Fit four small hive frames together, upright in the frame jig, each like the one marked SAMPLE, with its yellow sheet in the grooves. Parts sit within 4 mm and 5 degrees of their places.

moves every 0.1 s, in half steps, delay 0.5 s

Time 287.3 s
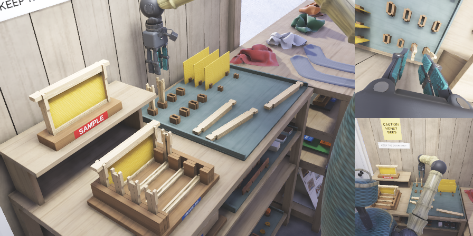C533 R473645558502600499443501418036e581548530

hold
R501510497500502500500
R501522497
R500538500500502500500
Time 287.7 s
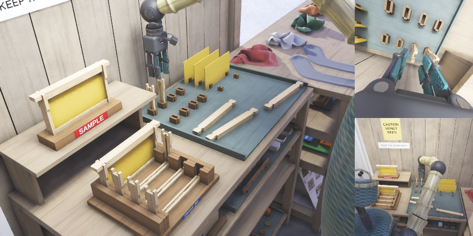C533 R472647558502600499443501418036e581548530

R500544500500502500500e493520510
R500540500500502500500e496520511
R500528500
hold
R499502498
R500498500500500500464
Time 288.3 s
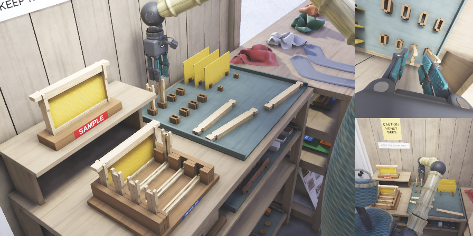C533 R473653558502600499442501419036e580551531

hold
hold
hold
hold
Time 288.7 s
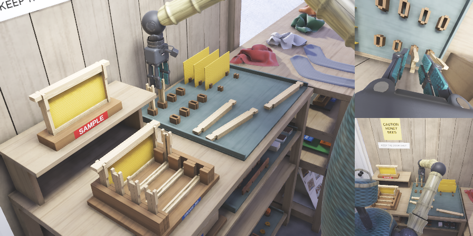C533 R473658558502600499441501419036e579553532

hold
hold
hold
R499486498
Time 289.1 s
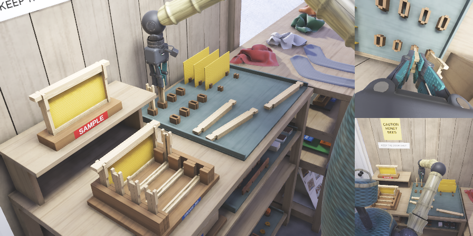C533 R473658558502600499441501419009e579553532

R501470497
R501444497
R504426494
R513412479e529456487
R524410461e541446484
R540428437e551440482
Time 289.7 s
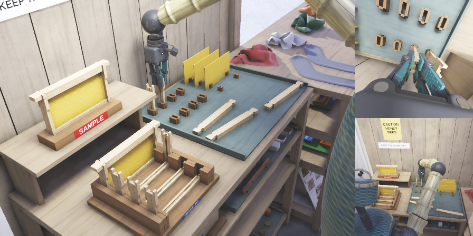C533 R473655558502600499441501419009e580552531

R551452416500500500500e557438479
R549478404e549444476
R544490397e539452474
R535496391e526458471
